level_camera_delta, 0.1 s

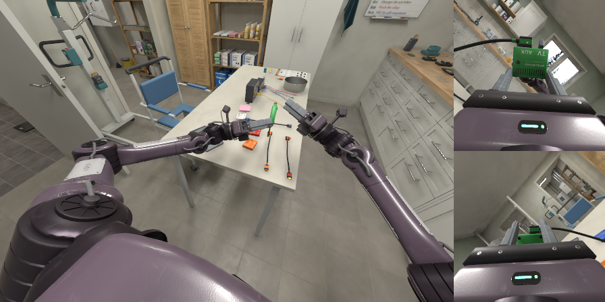R 213 272 489, -72 -36 60, 24 68 69, 45. L 147 325 457, 96 -28 -5, -24 -68 -69, 69. Camera 590, 0 71 70, 100 0 0

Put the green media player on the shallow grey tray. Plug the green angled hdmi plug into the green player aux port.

R517499470500500500500 L488499507502498505490
